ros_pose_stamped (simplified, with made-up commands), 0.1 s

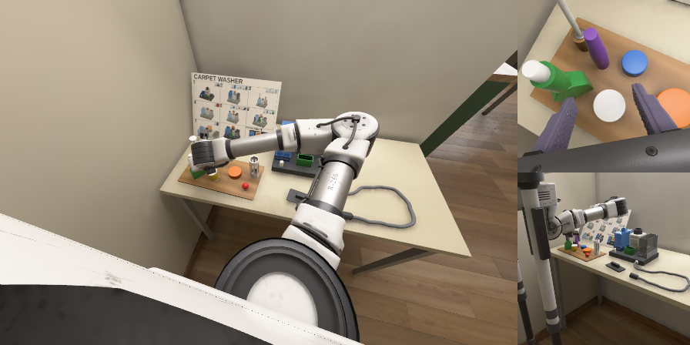R 603 334 857, 44 37 -82, 65 -76 0, 64. Base. Camera 241 21 1379, 58 17 -80, 28 -96 0
pose: {position: {x: 0.6031, y: 0.3339, z: 0.8573}, orientation: {x: -0.895, y: -0.329, z: -0.282, w: 0.106}}
gripper: {position: 0.0644}
base: {forward: 0.0000, left: 0.0000, turn_left: 0.000}

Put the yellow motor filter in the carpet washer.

pose: {position: {x: 0.6033, y: 0.3330, z: 0.8463}, orientation: {x: -0.896, y: -0.325, z: -0.282, w: 0.105}}
gripper: {position: 0.0704}
